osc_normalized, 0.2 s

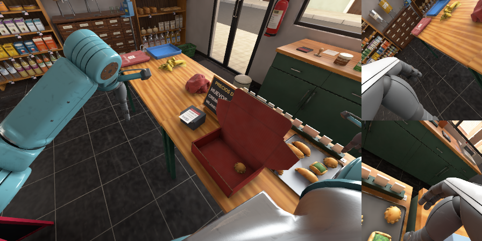R 98 -821 170, 1 3 -100, -26 -96 -4, 59, tips 15 10 124, 21 84 125, 4 84 125. L 510 -26 382, 0 0 -100, -100 0 0, 96, tips 15 12 123, 21 -106 124, 4 -106 125. Base. Head -26 46. Camera 102 -35 687, 63 -30 -72, -43 -90 0

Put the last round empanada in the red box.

[0.030, -0.169, 0.028, -0.032, 0.012, -0.134, -0.23, 0.000, 0.000, 0.000, 0.000, 0.000, 0.000, 0.000, 0.000, 0.000, 0.000, 0.000, 0.000, 0.000, 0.000, 0.000, -1.00, 0.000, 0.000, 0.000, 0.000, 0.000, 0.000, 0.000, 0.000, 0.000, 0.000, 0.000, 0.000, 0.000, 0.000]
